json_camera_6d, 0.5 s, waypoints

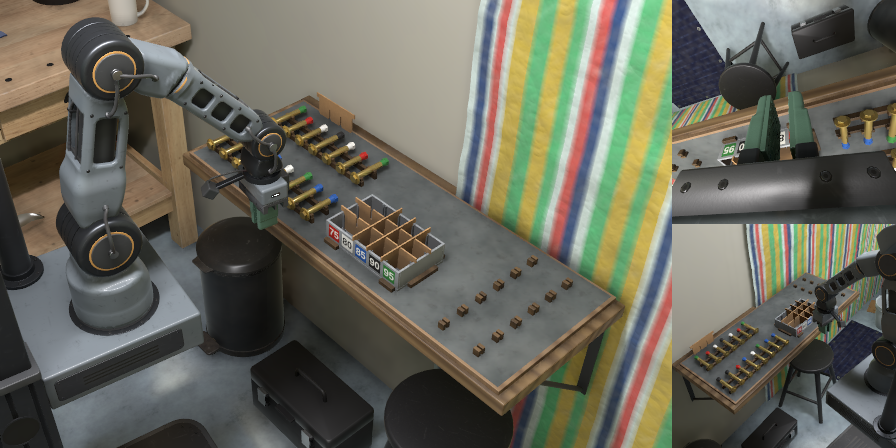R -135 -12 1660, -1 76 65, -54 -55 64, 12. Base. Camera 1216, 1 -76 -65
{"arm": {"position": [-0.135, -0.012, 1.660], "rotation": [-0.843, 0.338, -0.419, -0.538, -0.550, 0.639], "gripper": 0.012}, "base": [0.000, 0.000, 0.000]}

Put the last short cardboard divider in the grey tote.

{"arm": {"position": [-0.134, -0.013, 1.662], "rotation": [-0.843, 0.336, -0.420, -0.538, -0.549, 0.639], "gripper": 0.012}, "base": [0.115, 0.007, 0.134]}
